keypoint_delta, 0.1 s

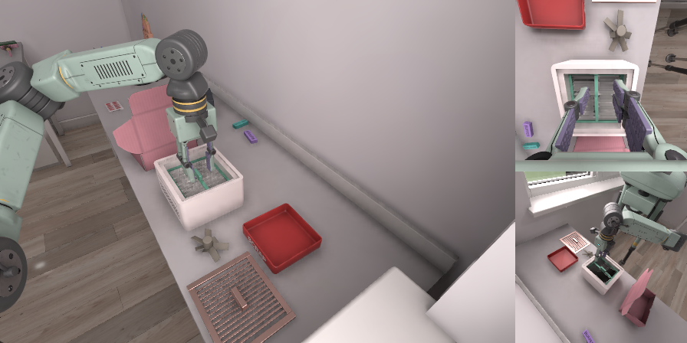R -126 391 479, 0 100 0, -83 0 -56, 40. Camera 534, 1 64 77, 100 -2 0

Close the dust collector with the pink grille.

R522503447522500515480500486
